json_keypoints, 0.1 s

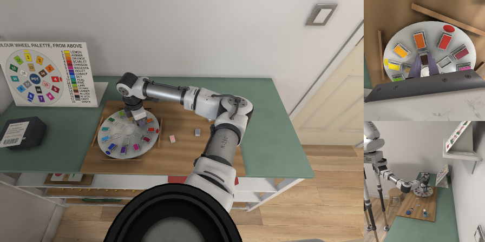R 723 118 43, 1 0 -100, -93 -38 -1, 18. Base. Head -7 53. Camera 243 -9 669, 60 -7 -80, -12 -99 0
{"arm": {"points": [721.7, 117.8, 163.0, 740.2, 125.2, 43.2, 705.2, 111.0, 42.8]}, "base": [0.0, 0.0, 0.000], "head": [-0.121, 0.926]}

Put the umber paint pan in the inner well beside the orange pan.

{"arm": {"points": [723.1, 118.6, 159.2, 733.4, 122.7, 39.3, 714.9, 115.2, 39.2]}}
